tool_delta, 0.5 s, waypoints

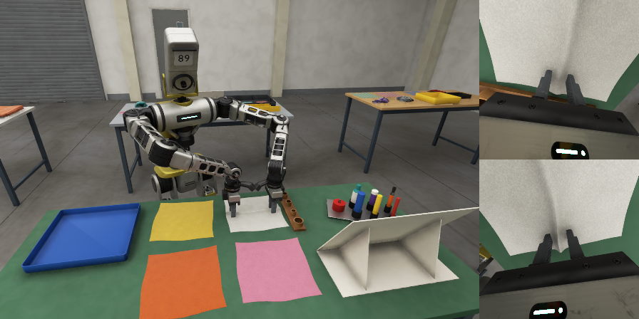R -24 725 936, 0 100 0, 18 0 -98, 29. L 157 725 968, 0 100 0, -18 0 98, 29. Base. Camera 738, 0 44 90, 100 -1 0

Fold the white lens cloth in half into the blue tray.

R500501502500501499488 L500500502500501500490 B500500500
